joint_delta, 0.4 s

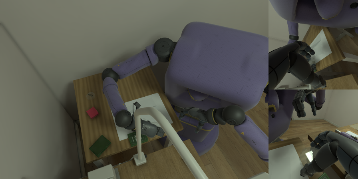R joints 77 49 -61 105 -64 77 156, 460 -159 63, -45 12 -88, 15 99 6, 60, tips 18 -3 106, 26 73 107, 7 73 107. L joints 82 21 -57 129 77 -77 -25, 405 -23 133, 35 -21 -91, 43 90 -4, 73, tips 17 4 105, 26 -84 106, 7 -84 106. Torso joints 158. Camera 797 -69 849, -52 -29 -81, -44 90 -4

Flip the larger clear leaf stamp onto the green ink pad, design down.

R509536529360537542439485t499514501i500490499m500494500 L500500500500500500500501t500500500i500499500m500500500
